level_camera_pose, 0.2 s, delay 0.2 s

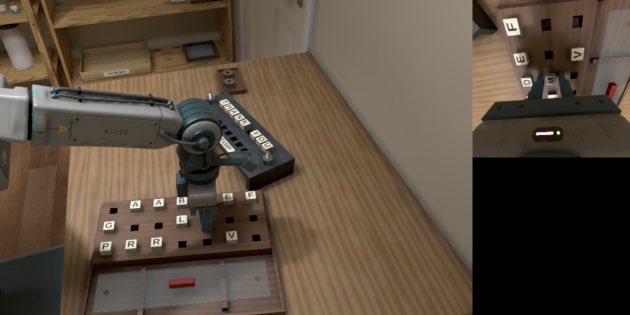R -74 655 541, 0 100 0, 9 0 -100, 30. Camera 697, -2 68 73, 100 2 0
R481664385500600500509500400030

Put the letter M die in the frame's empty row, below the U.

R482664385500600500509500400012
